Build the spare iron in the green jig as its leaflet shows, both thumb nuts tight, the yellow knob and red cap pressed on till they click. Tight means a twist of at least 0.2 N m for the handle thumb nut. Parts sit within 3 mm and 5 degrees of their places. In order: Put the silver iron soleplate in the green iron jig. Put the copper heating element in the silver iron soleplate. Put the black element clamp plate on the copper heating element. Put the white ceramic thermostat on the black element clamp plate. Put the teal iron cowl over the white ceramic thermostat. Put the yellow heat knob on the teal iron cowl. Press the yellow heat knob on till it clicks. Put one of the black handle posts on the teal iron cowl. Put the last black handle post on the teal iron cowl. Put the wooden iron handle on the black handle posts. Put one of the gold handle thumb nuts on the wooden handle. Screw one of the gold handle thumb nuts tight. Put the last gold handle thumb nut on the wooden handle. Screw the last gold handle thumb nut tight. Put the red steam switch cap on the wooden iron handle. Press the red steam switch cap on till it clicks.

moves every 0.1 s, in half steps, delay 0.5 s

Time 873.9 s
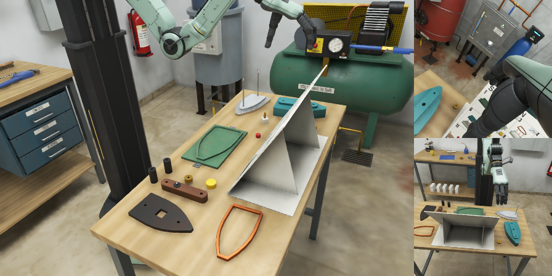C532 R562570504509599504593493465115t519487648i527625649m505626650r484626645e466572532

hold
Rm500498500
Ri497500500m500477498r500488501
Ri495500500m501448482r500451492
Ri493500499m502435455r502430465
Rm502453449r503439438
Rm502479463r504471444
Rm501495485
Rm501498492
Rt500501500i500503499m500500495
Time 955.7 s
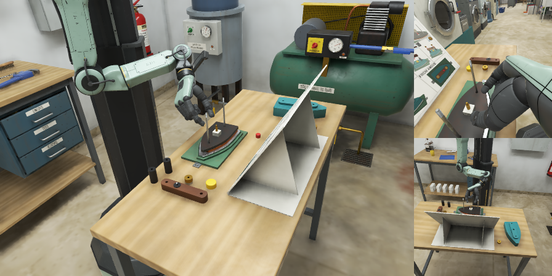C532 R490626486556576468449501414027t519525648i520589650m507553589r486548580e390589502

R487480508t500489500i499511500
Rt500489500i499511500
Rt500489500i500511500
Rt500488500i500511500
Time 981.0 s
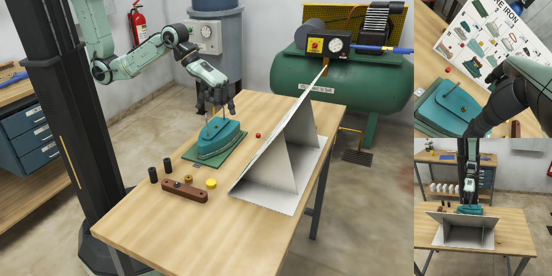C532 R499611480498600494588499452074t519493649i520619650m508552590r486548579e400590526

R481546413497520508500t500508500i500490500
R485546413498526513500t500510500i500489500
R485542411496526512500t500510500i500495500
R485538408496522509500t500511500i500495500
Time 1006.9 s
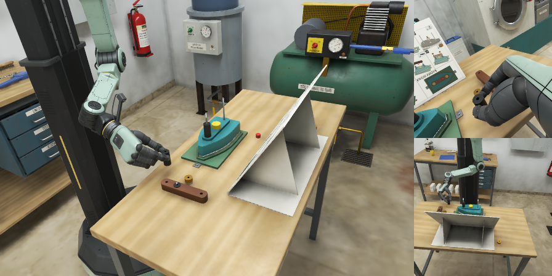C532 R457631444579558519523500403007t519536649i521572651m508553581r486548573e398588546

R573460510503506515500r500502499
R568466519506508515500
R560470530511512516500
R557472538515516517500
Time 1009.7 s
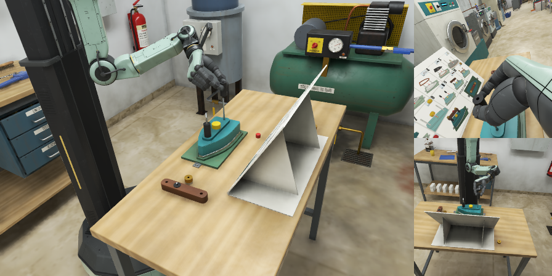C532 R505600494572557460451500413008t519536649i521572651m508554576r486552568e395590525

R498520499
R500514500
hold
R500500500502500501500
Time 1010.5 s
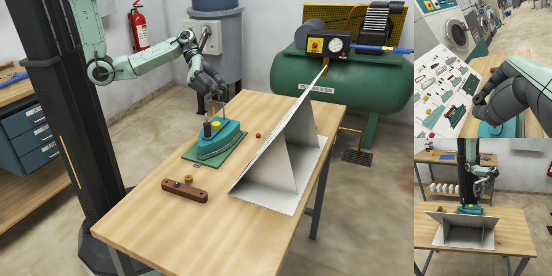C532 R504604494572557460451501413008t520536649i521572651m508554576r486552568e393590525

R500570500
R500582500499500502500
R500574500t497512497
R500550500
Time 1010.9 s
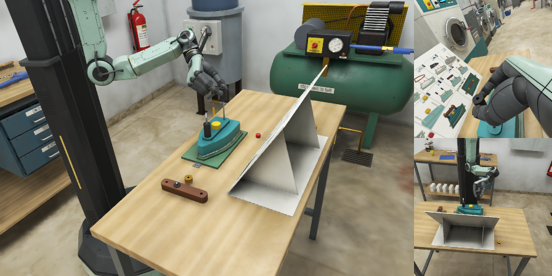C532 R504605494572557461451502413008t520536649i521572651m508554576r486552567e394590525

R499524502
R499508502t499511497i502488496
R499502502499500502500t500505499i501495499
R500500500t500499500i500499500
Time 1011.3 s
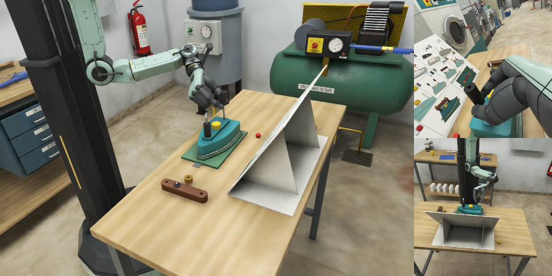C532 R504620494571557460451500413008t522536649i521572651m508554576r486552568e393590525

Ri500501500
Rt500499500
Rt500499500i500501500
Rt500498500i500501500
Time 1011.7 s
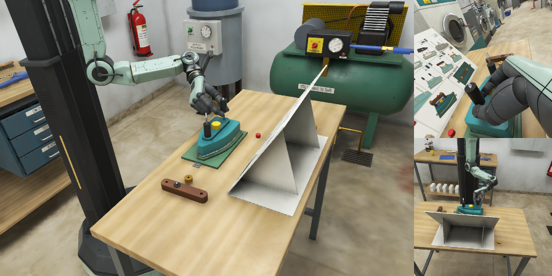C532 R504624494572557460451500413008t521536649i521572651m508554576r486552568e393590525

Rt500494500i499506499m500499502r500499502
Rt499492500i499510499m500501504r500498506
Rm500500506r500497508
Rt499498500i499505500m500497507r500498508
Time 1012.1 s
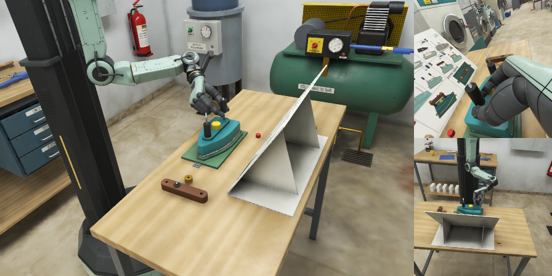C532 R504624494571557459451499413011t521535649i521574651m508554576r486552568e393590525

Rt499501500m499498508r500499506
hold
Rm500501504r500500502
Rt500501500
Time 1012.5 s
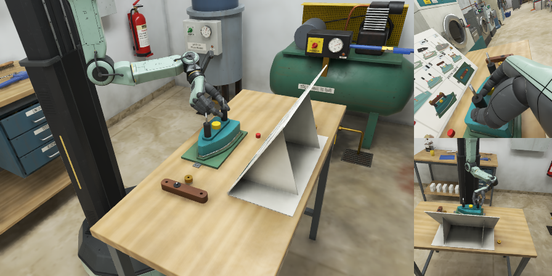C532 R504624494571557459451499413018t521529649i520579650m508554578r486551570e393590525

Rm500500502
hold
Ri500499500
R500478500t500497500i500502500
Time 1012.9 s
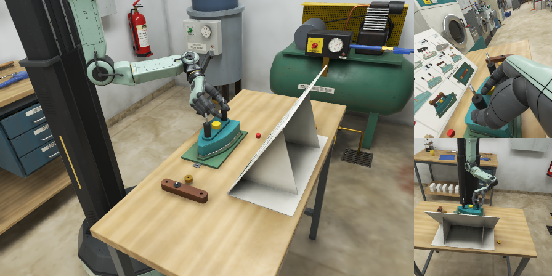C532 R504624494571557459451499413021t520528649i520585650m508552587r486549578e393590525

R500444500
R499416492500500503500
R496398479501500506500
R492420451504500511500
R489466419509500517500
R486496403511500521500
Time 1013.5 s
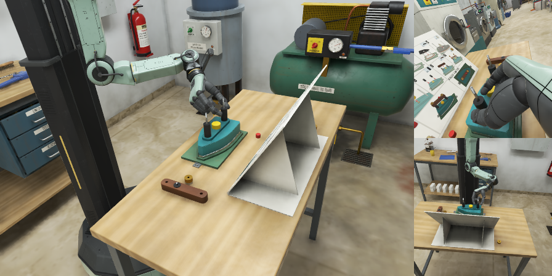C532 R504621494571557459451499413022t519527649i520585650m508552589r486549579e393590525

R482508405514498521500
R477512412515496519500
R473514417517494521500
R471516420520494520500
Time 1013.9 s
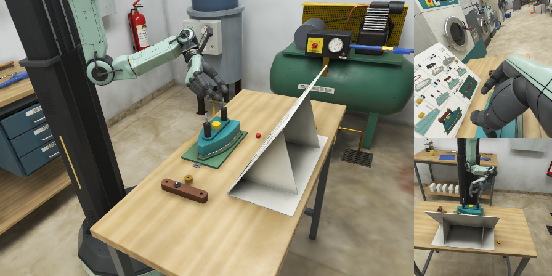C532 R502603487567563462451499413025t519525649i520586650m508552590r486549579e393590525

R472518421521494521500
R471518423523490523500
R467520425526488522500
R463520427527488521500
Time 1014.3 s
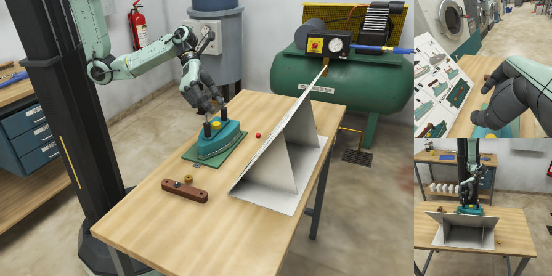C532 R498606467557577473454502411025t519525649i520586650m508552590r486549579e395590527

R459524418526488522500
R455530408526490522500
R450536401518498516500
R450542401504510508500
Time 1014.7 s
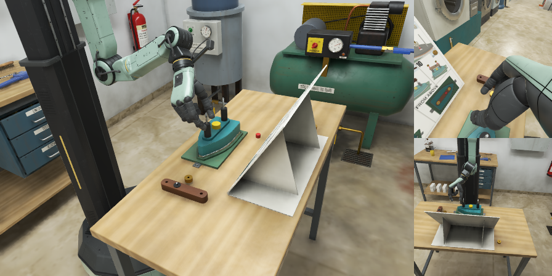C532 R492609453547588489459510409025t519525649i520586650m508552590r486549579e402590524

R458554423493518502500
R472570454487518498500
R486574479487514498500
R495562494
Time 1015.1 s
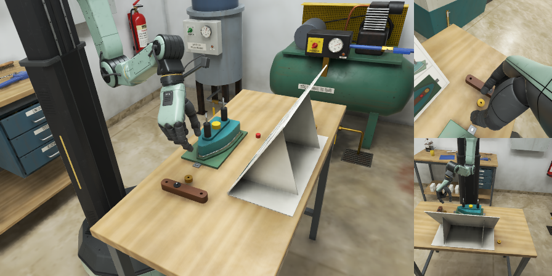C532 R480616433531594514465525410025t519525649i520586650m508552590r486549579e412588513

R500538500
R502516501
hold
hold
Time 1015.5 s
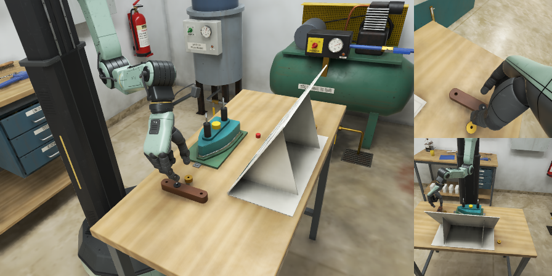C532 R472630418532594509456523413025t519525649i520586650m508552590r486549579e413587508

R502518501498500499500
R503538500
R500542500
R500532500
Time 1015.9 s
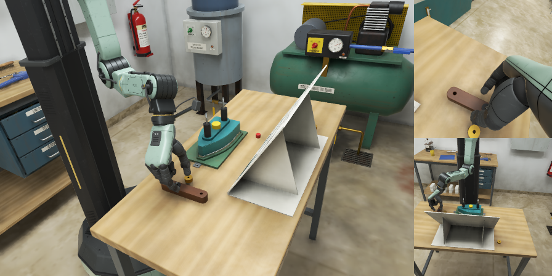C532 R472637417532595506454521414025t519525649i520586650m508552590r486549579e412588510

R500516500
hold
Ri500501500
Ri499502500
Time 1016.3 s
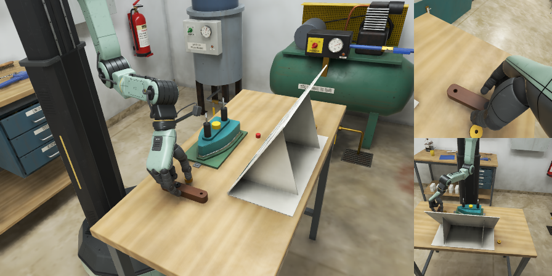C532 R473642417532595505454521414025t519525649i520586650m508552590r486549579e411588510

Rt500504500i500497500
Rt500506500i500494500
R499504502t500506500
Rt500505500i501494500
Rt500505500i501494500
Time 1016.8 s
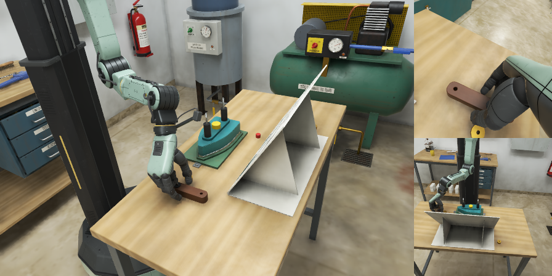C532 R472645417532595505454520413024t519525649i520586650m508552590r486549579e411588510

Rt500501500i501494500
Rt500504499i500495499
Rt500511497i501489497m500500497r500500497
Rt501519495i502484495m500500496
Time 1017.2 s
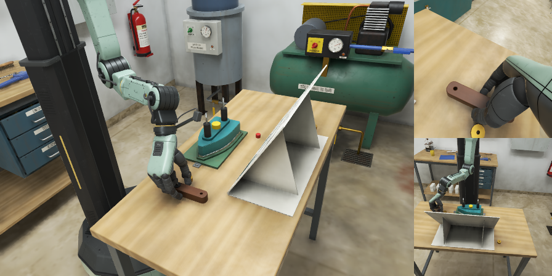C532 R472645417532595505454520413016t520531649i520581650m508552589r486549579e411588510

Rt502519495i503483495r500500496
Rt501516495i502485495m500500496r500500497
Rt501510497i501491497m500500496r500500497
Rt500507498i500493498m500500496r500500497
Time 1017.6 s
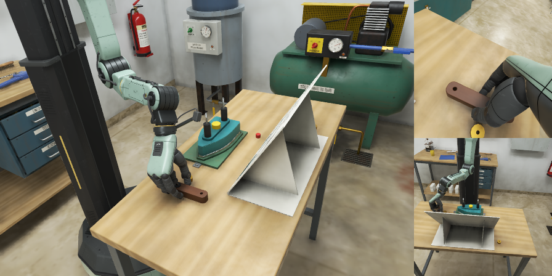C532 R472645417532595505454520414014t520532649i521578651m508552589r486549579e411588510

Ri501493498m500500496r500501497
R502494501m500500496r500501497
R507468510498490499500r500501497
R513438522494478501500m500500497r500501497
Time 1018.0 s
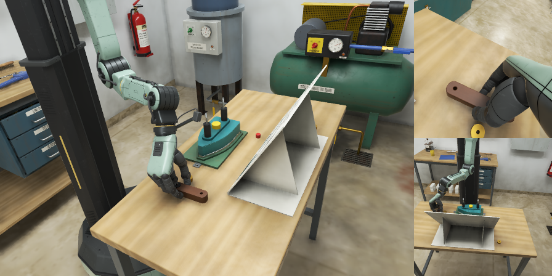C532 R472645417532595505454520414012t520533649i521578650m508552585r486549575e411588511

R523416540493460502500
R535404557492442501500t501509498i501491498m500501498r500501498
R540404566493434502500t502511498i502489497r500501499
R545410570496432502500t502513497i502487496m500501499
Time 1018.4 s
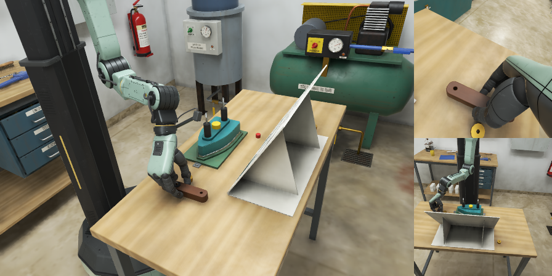C532 R473644418532594505455520413013t519533648i520579650m508552579r486550571e411588511

R554420574502430504500t501514497i502485496m500501499
R557430581508432506500t501516496i502484495
R555438590508434506500t502517495i503483495
R548446599509434504500
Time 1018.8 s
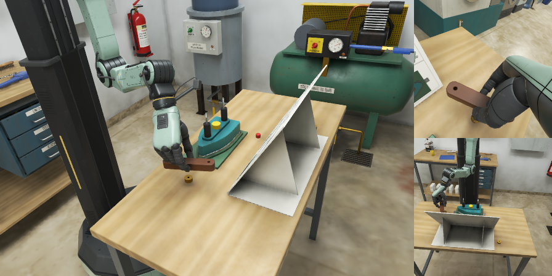C532 R478625428528595510487514402013t519533648i520579650m508553577r486551568e408589515

R540450609508434503500t502516496
R532456613507436500500
R525472609508442499500
R519490597507450498500
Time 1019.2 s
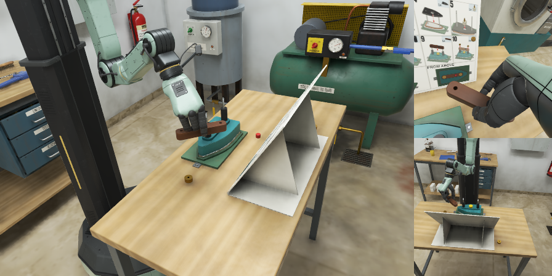C532 R489609445516596522536515408013t520534648i520578650m508554576r486551568e410588514

R512518560506468499500
R506538522
R502530504
R500510500501500498500
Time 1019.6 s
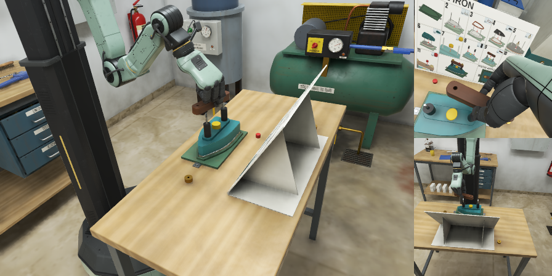C532 R497599469501595530574519436013t520534648i521578650m508554576r486551568e415588513

hold
hold
R499502502498500496500
R497506500496500492500
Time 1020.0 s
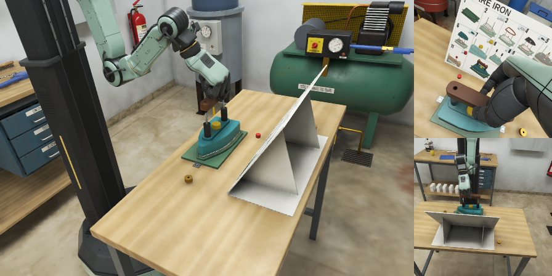C532 R499602480495595531585521451013t520534648i521578650m508554576r486551568e414588515

R496508499496500492500
R497512500496500495500
R499516502
R500516500
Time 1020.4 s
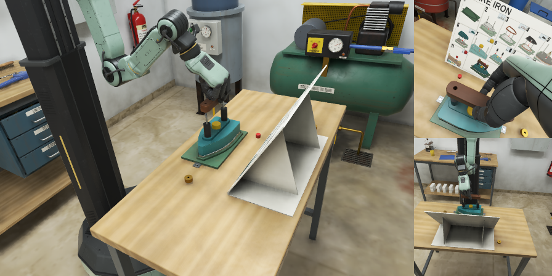C532 R499603480496595532585520452013t520534648i521578650m508554576r486551568e413588516

R500510500
hold
hold
hold
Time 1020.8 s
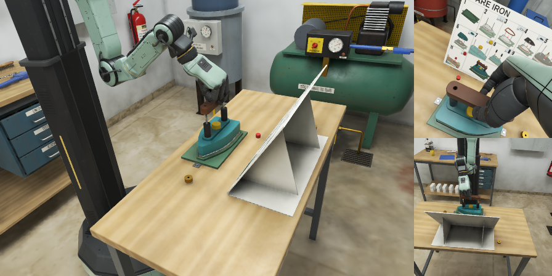C532 R498606480501596529586514451013t520534648i521578650m508554576r486551568e409589518

R500520500500500497500
R500538500
R499538502
R499530502
R500518500
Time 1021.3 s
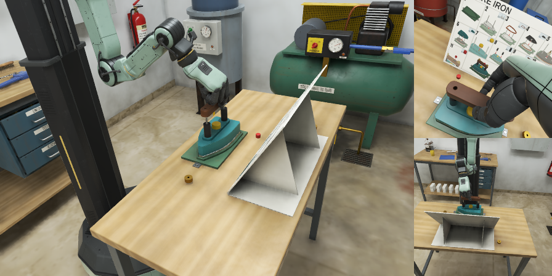C532 R498608480500596529586514451013t520534648i521578650m508554576r486551568e408589519

Rt501512497i501487496
Rt500504499i500496499
Rt500499500i500501500
hold
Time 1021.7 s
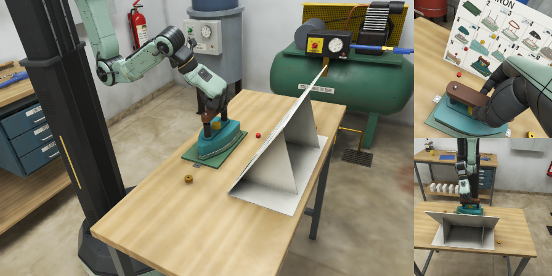C532 R498613480501596529586513451013t520534648i521578650m508554576r486551568e405590521

Rt500499500i500501500
Ri500501500
Rt500497500i500503500
Rt500494500i500506500m500499504r500499503
Ri499505500m500498508r500498507
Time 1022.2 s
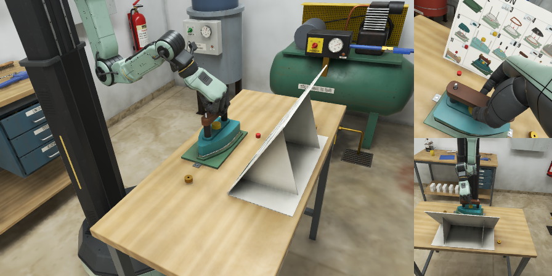C532 R498616480502596529586513451014t520533648i520579650m508554576r486551568e404590522

Rm500498509r500497508
Rm500499508r500498508
Rm500500506
Rm500500503r500500503
Rm500501502
Rm500501502r500500501
